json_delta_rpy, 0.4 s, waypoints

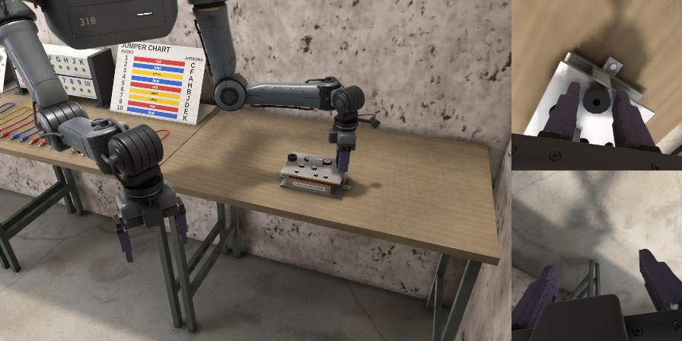R 564 -81 219, 0 0 -100, 0 -100 0, 94. L 312 538 78, 0 -1 -100, 89 -45 0, 39. Base. Camera 1197 -158 775, -76 35 -55, 43 90 -3

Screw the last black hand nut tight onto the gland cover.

{"right": {"position": {"x": 0.2, "y": 0.3, "z": 0.2}}, "left": {"position": {"x": -0.1, "y": -0.1, "z": 0.4}, "rotation": {"roll": 0.3, "pitch": 0.1, "yaw": 51.0}}, "base": {"forward": -0.1, "left": -0.2, "turn_left": 0.0}}
